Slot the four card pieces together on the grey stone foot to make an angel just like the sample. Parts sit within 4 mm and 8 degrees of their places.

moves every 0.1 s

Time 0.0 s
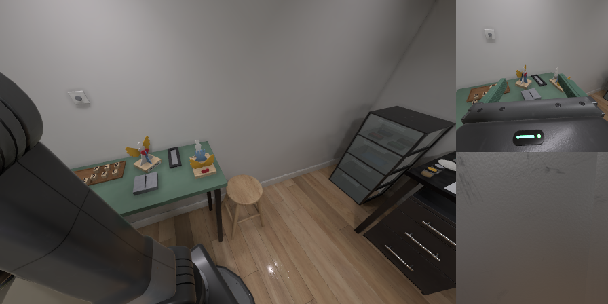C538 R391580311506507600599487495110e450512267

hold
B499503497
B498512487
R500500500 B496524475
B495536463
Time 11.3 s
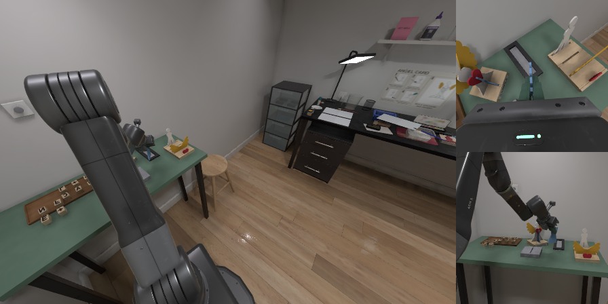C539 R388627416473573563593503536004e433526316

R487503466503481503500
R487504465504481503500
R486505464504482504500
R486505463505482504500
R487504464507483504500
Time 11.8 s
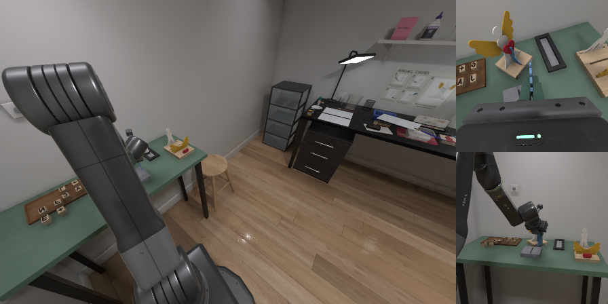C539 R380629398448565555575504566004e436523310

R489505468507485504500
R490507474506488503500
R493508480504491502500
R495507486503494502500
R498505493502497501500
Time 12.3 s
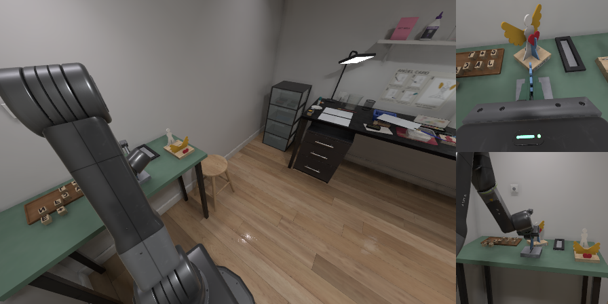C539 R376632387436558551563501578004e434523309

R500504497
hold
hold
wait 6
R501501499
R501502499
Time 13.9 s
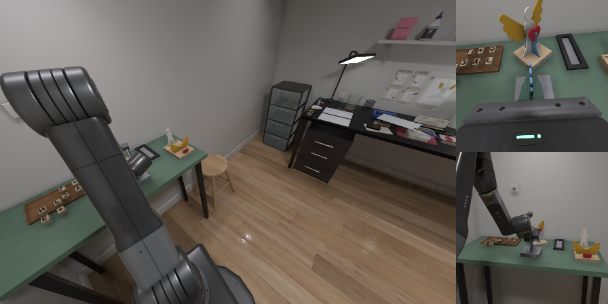C539 R376636387436558551562500578004e432524311

R500504499
R500504499
R500504499
R501505499
R501504499
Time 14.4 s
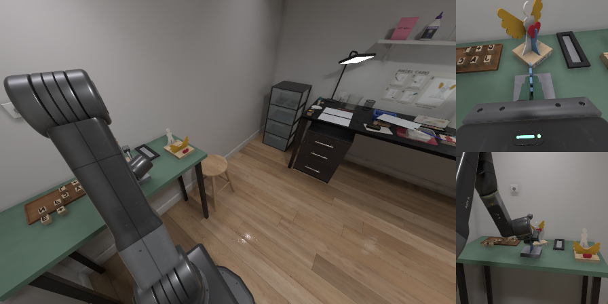C539 R376638387436558551562500578004e430526313

R501503499
hold
R500502499
hold
hold
R500500500500500500500
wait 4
R500499499
hold
hold
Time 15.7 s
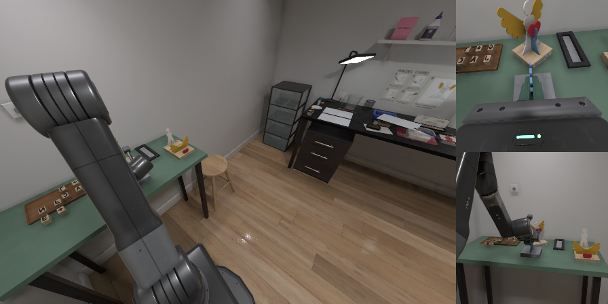C539 R376639387436557551562500578004e430526313

R501499500500500500514
hold
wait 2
R500500499
hold
R500498499
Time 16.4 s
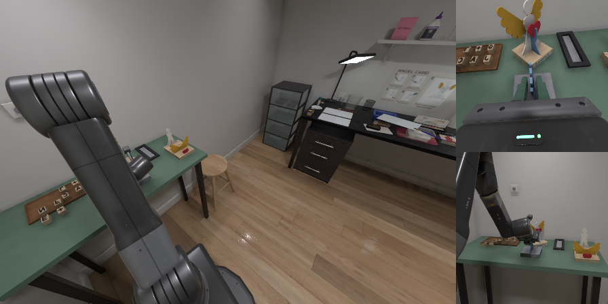C539 R376639387436557551562500578018e430526313

R501494499
R501489499499500499500
R501481499499501499500
R501474501499502499500
R502471504498505499500
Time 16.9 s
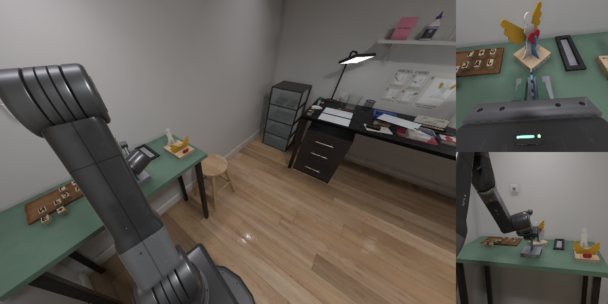C539 R376631387437559551564500577018e434522308

R504470509497508498500
R506474516496511496500
R509481522495514495500
R510489528495516495500
R511493532495517495508
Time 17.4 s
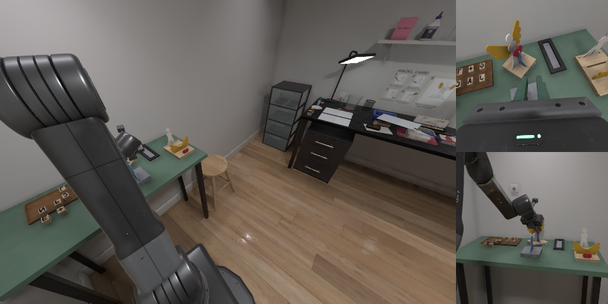C539 R380620397454567558579501561018e438519303

R512496535496518495500
R512497535497519496500
R512496534498519496500
R512496532498518496500
R512496531499518496500
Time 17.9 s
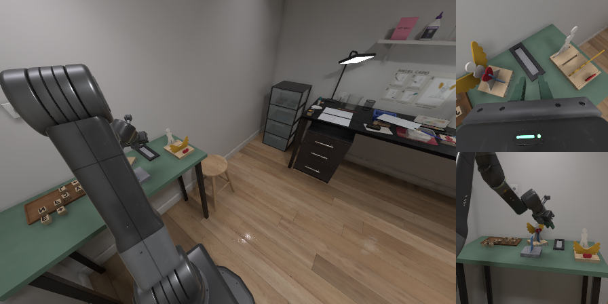C539 R385619413478573565594498534026e434524311

R511496530501519497500
R511496530502519497500
R511496529502519497500
R511496528503519498500
R511497527503519498500
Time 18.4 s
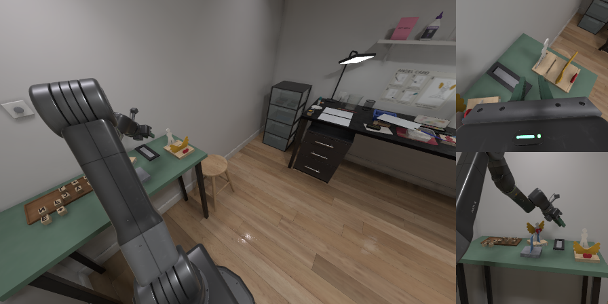C539 R392617431508572568600492496026e427532321

R511496527504519498500
R510496526505518499500
R509496525506518499500
R509496524507518499500
R509496524508517500500
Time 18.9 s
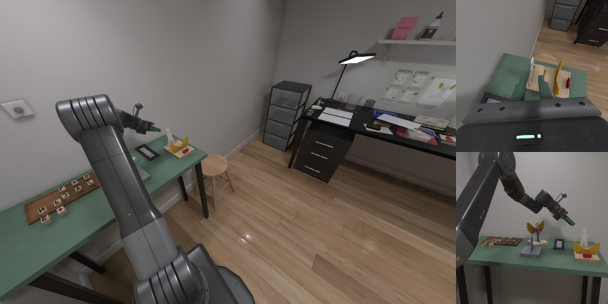C539 R396616445531567567593492465026e419543333

R509496522508517500500
R508499519507515500500
R506502515506512501500
R505503511505508501500
R503503507504506500500
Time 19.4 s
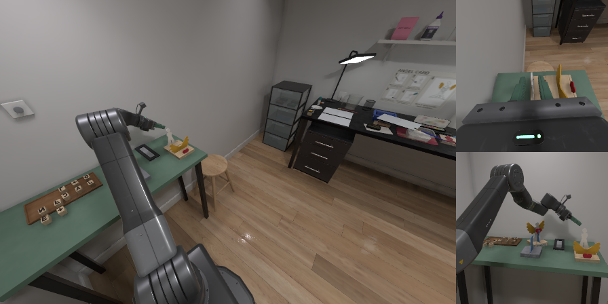C539 R401616456549559564580499440026e415555342

R502504503
R500503500
R501501499
hold
hold
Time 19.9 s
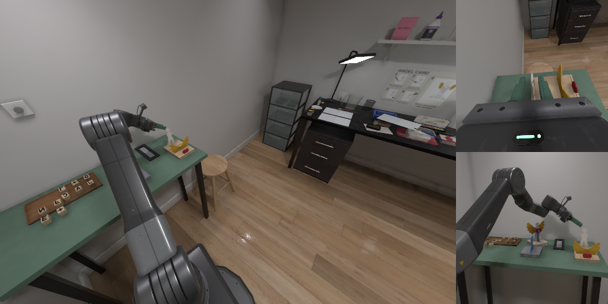C539 R401617457551557564578500438026e414557343

R500499499
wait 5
R503504502
R505510505
R508516508
R509519510
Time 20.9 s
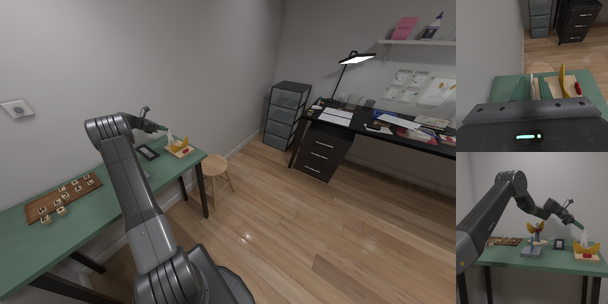C539 R403623460551557564578500438026e414560346

R509519510
R508516508
R506510505
R503505502
hold
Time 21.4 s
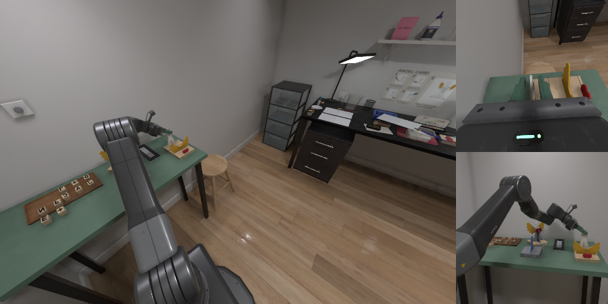C539 R406629463551558564578500438026e415564349

R500499500
R500499499500500500474
hold
hold
hold
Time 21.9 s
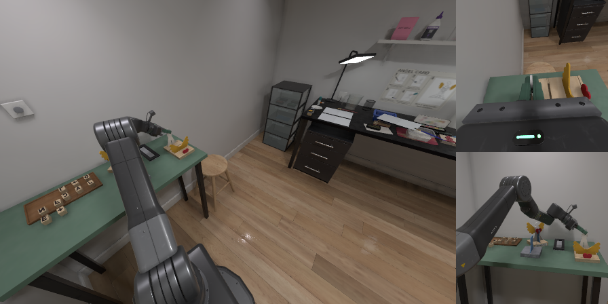C539 R406629463551558564578500438004e415565349

hold
hold
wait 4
R501493499
R501487499
R500481498
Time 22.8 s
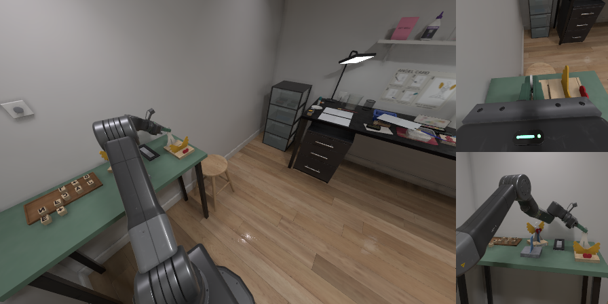C539 R406626463551558564578500438004e415563349

R499478495
R496475489
R494475481
R490478471
R488481464
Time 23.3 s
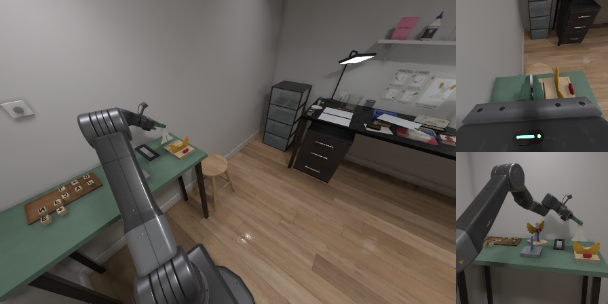C539 R403614454551557564578500438004e416554342

R486485457
R485488452
R483488450
R483488450
R483489449
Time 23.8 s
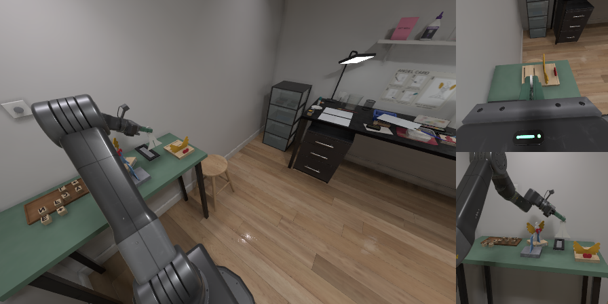C539 R395608431551557564578500438004e415540326

R483489449
R483489450500501501500
R483489450
R483489451
R484491453
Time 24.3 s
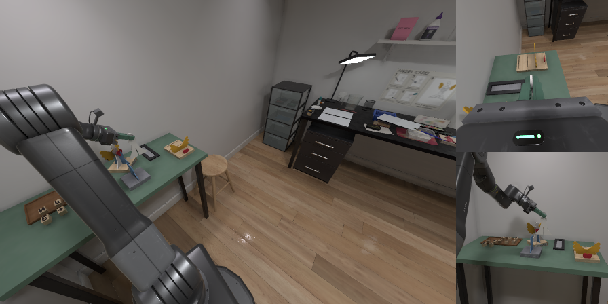C539 R384602402551557564578501438004e415531309

R487494459
R489497467
R492500476
R495502484
R498503492
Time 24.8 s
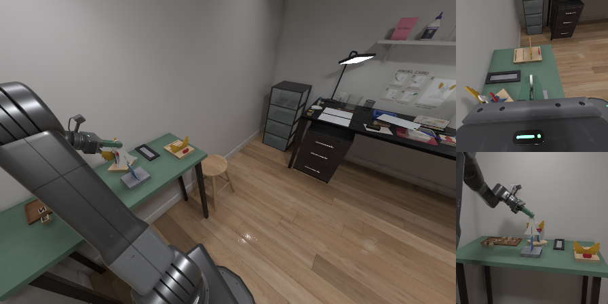C539 R379601388551557564578501437004e415528301

R500503497
hold
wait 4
R502499500
hold
hold
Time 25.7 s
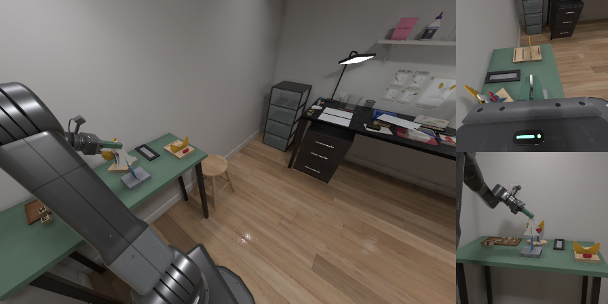C539 R380602388551558564578501437004e415528301

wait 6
R501500500
R501502500
R501504500
R501504500
R501504500
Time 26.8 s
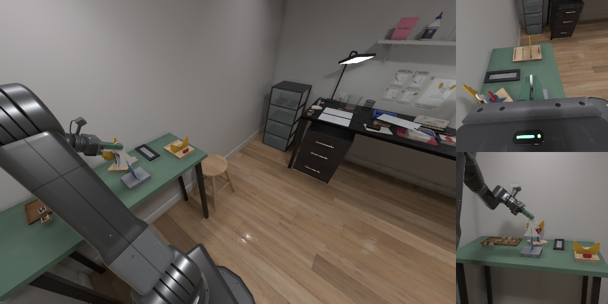C539 R380604388551558564578501437004e414529301

R501505500
R501505500
R501505499
R501505499
R501505499
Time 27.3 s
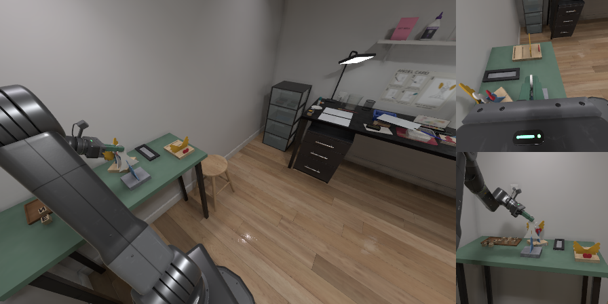C539 R380607388551558564578501437004e413530302

R501505500
R501505500
R501505500
R501505499
R501505499
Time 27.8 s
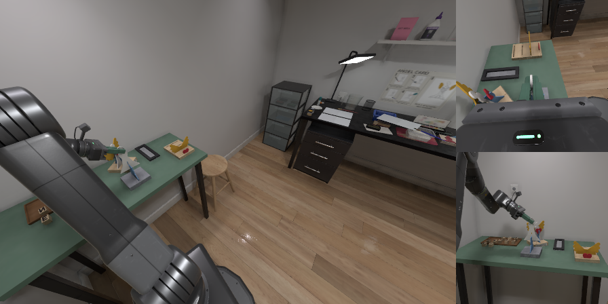C539 R379610388551558564578501437004e412530303

R501505499
R501505500
R501505500
R501505500
R501505499
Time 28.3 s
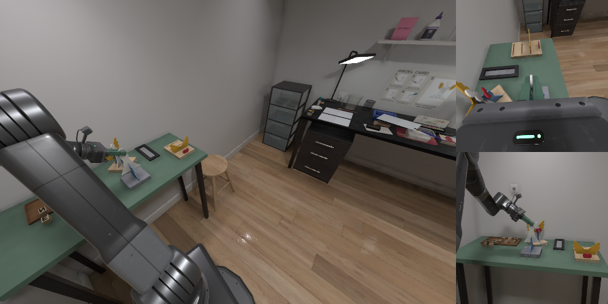C539 R379613388551558564578501437004e411531303

R501504499
R501504499
R501505500
R501505500
R501505500
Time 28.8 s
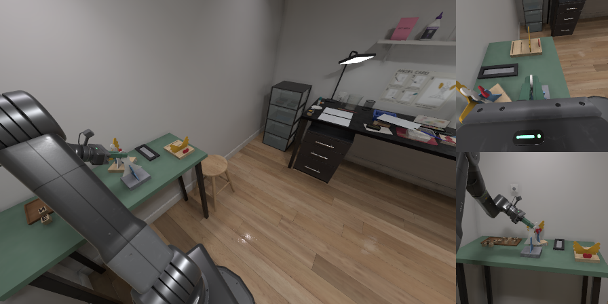C539 R379616388551558564578500437004e410532304

R501505499
R501505499
R501505500
R501505500
R501505500
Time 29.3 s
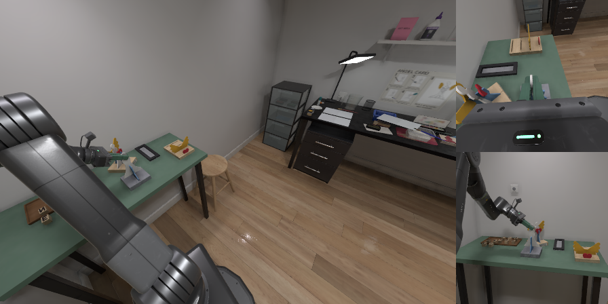C539 R380619388551558564578501437004e409533305

R501504499
R501504499
R501505499
R501505500
R501505500
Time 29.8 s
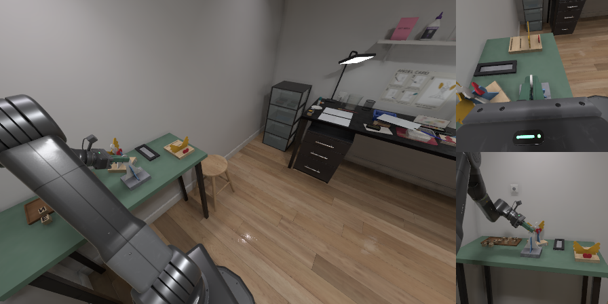C539 R380622388551558564578500437004e407534305

R501505500
R501504500
R501504499
R501503499
hold
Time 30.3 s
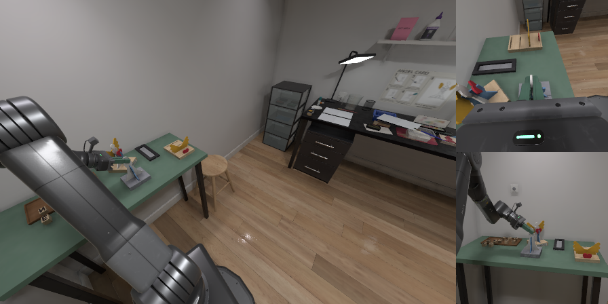C539 R380625388551558564578501437004e406535306

hold
R501499500500500500514
hold
hold
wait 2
R501495499
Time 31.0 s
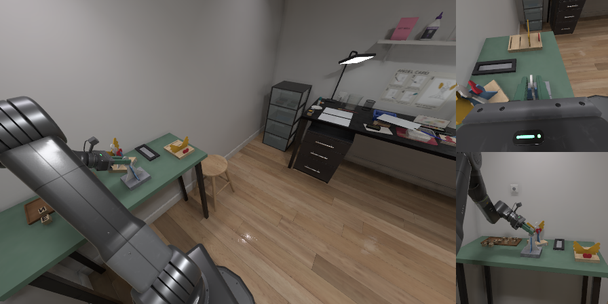C539 R380625388551557564578500437018e406535306

R501489500
R502482502499500501500
R505479505
R511478512499500501500
R516481519498500501500
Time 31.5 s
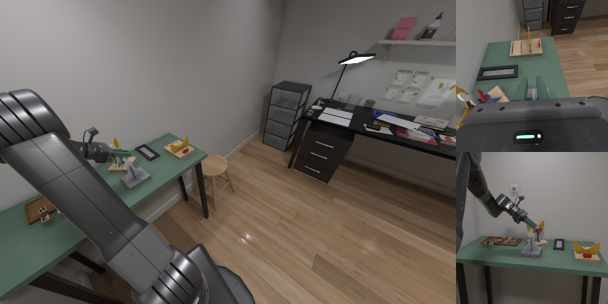C539 R382615392550559563578500437018e411532305

R522485527497500503500
R526491533496500504508
R530498537496500504500
R530505539496500503500
R530513538495500504500
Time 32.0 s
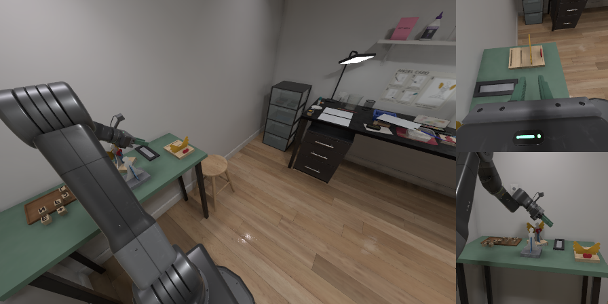C539 R395613409547566558578500437026e419531313

R529519537495500504500
R528524535496499504500
R526527533496499504500
R523527529496500503500
R520525525497500503500
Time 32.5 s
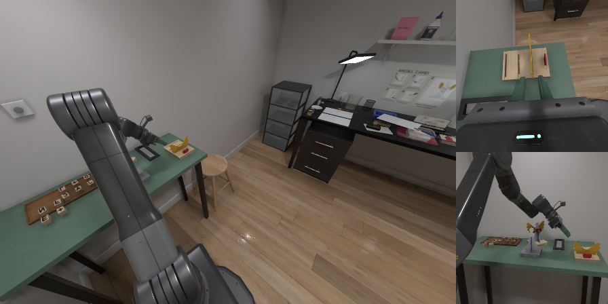C539 R409627427542575552578500437026e423537328

R516520519498500502500
R512514513499500501500
R506508507
R503504503
hold
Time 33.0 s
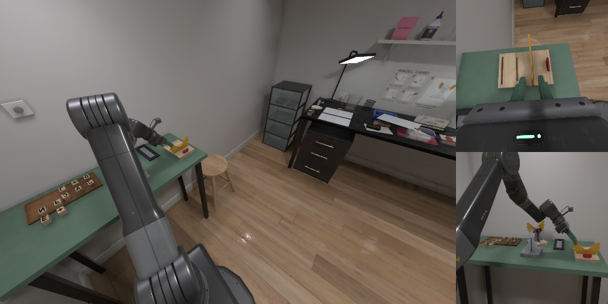C539 R415634434540577550578500437026e424542334

hold
hold
hold
hold
hold
R500499498
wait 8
R502505502
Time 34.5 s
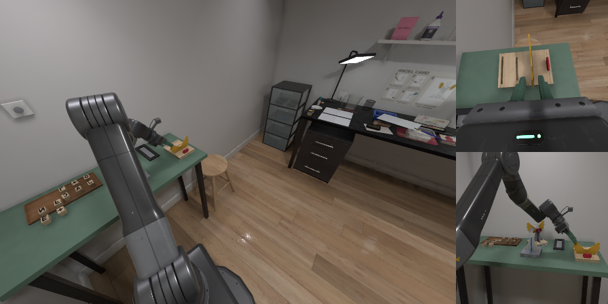C539 R415634434540576550578500437026e424542334

R504511504
R506517507
R507519508500500501500
R507519508
R507516506
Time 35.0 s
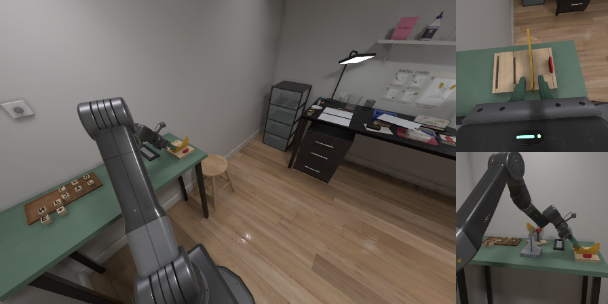C539 R417643438540577550578500437026e423546339

R504510504
R502506502
hold
hold
R501498499500500500474
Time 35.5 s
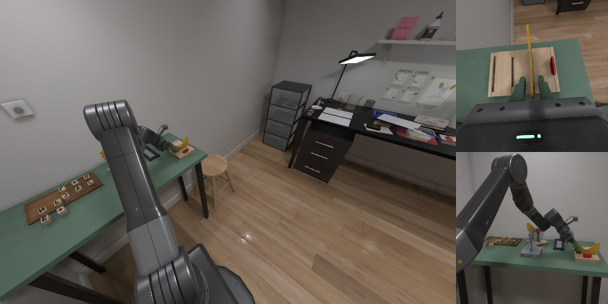C539 R419646439540577550578500437026e423548341

hold
R500499499
hold
hold
hold
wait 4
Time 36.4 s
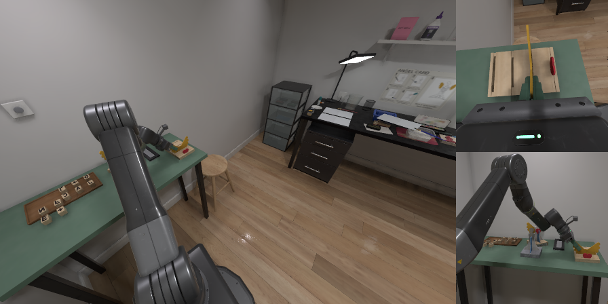C539 R419646439540577550578500437004e423548341

R500493499
R500487499
R499479498
R497474496
R493470491
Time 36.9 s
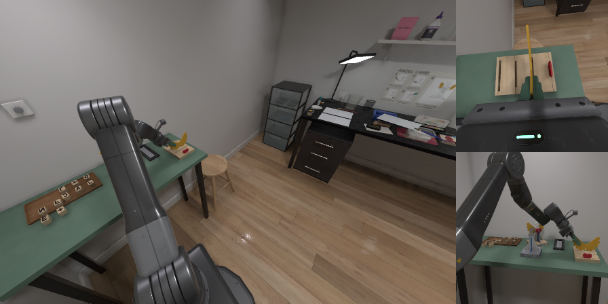C539 R418637438540577550578500437004e425545338

R488468484
R481468477
R476469471
R472470467
R470471464
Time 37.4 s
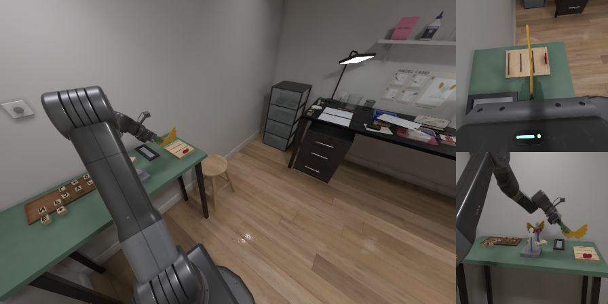C539 R405620424540577550578501437004e423536326

R469474462
R468476462
R467481461
R466486460
R465492459
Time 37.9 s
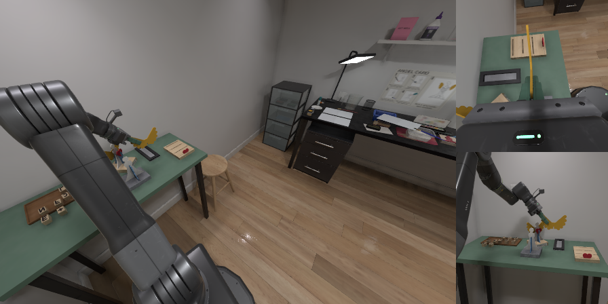C539 R387610403540577550578500437004e420530312

R465497459
R467502461
R470506464
R475511471
R481515478
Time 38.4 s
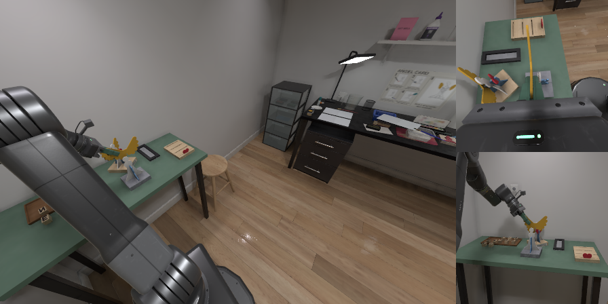C539 R371614385540577550578500437004e412530303

R489517486
R496516493
R500511498
R501505499
R501501499
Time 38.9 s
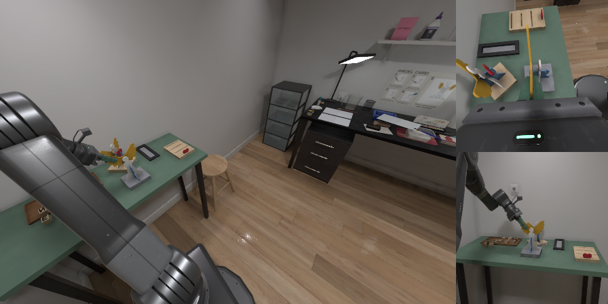C539 R369620382540577550578500437004e409533303

R501500500
hold
hold
hold
hold
hold
R502499500
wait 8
R501500500
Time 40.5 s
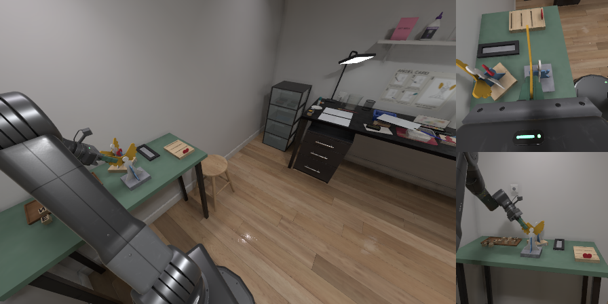C539 R369620382540577550578500437004e409533303

R501502500
R501504500
R502505499
R502505499
R501505499
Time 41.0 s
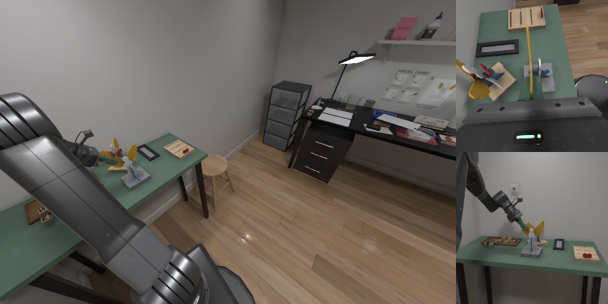C539 R369622382540577550578500437004e408533303

R501505500
R501505500
R501505500
R501505499
R501505499
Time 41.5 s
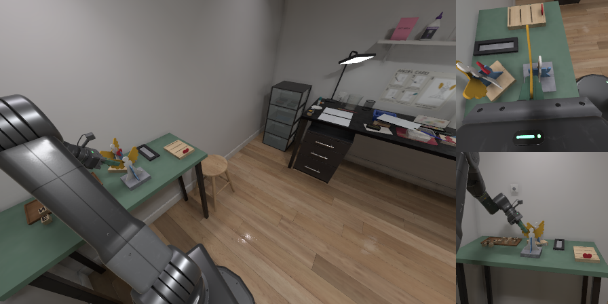C539 R369626382540577550578500437004e407534304

R501504499
R501504500
R501505500
R501505500
R501504500
